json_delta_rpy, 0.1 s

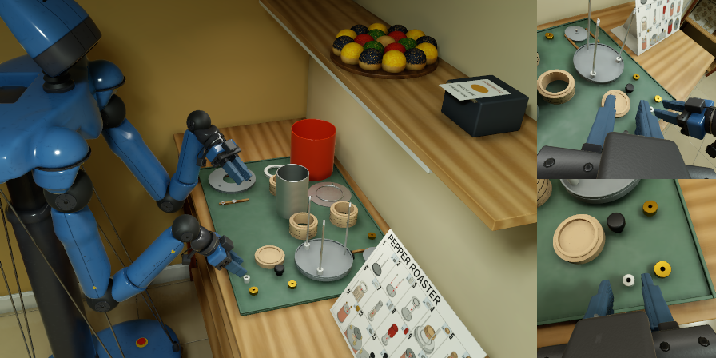R 490 -141 71, 63 15 -77, 23 -97 0, 38. L 501 53 255, 61 -58 -54, -62 -78 13, 28. Base. Camera 528 -1327 1156, 3 84 -55, 100 -3 1

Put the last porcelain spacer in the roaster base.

{"right": {"position": {"x": 2.6, "y": 0.5, "z": -3.2}}}
